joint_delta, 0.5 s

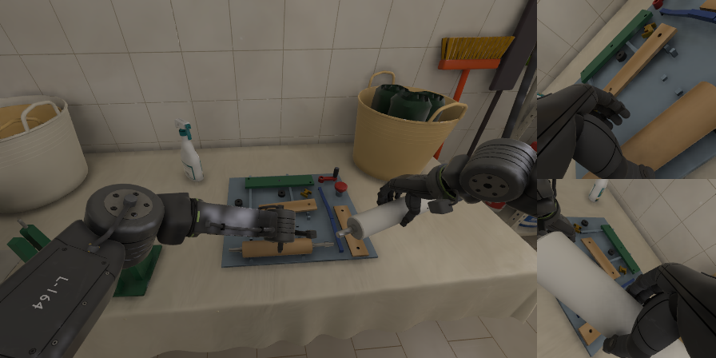R joints 108 83 -105 123 79 -56 24, 467 -299 281, 0 0 -100, 93 36 0, 40, tips 12 12 105, 18 65 106, 3 65 106, -11 65 102, -23 64 92. L joints 84 0 -118 74 49 -59 97, 570 -70 77, 0 0 -100, -100 0 0, 60, tips 13 -3 104, 18 -76 105, 3 -76 105, -10 -77 102, -23 -78 91. Torso joints 742. Base. Camera 140 -9 659, 77 -6 -63, -7 -100 0

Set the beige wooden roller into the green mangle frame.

R500500500501500499501485t501544481i499476493m501485496r500494499l501497500 L443497509455451520486499t500500500i500500500m500500500r500500500l500499500 T502 B500500500
